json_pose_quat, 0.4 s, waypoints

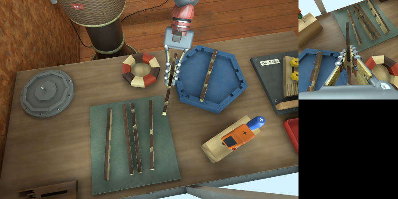R 548 480 115, 62 -4 -79, -7 -100 0, 11. Camera 898 464 702, -40 -8 -91, -14 99 -2
{"arm": {"position": [0.548, 0.480, 0.115], "rotation": [0.012, 0.945, -0.031, 0.326], "gripper": 0.011}}

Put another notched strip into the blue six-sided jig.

{"arm": {"position": [0.465, 0.563, 0.103], "rotation": [0.031, 0.942, -0.085, 0.324], "gripper": 0.000}}
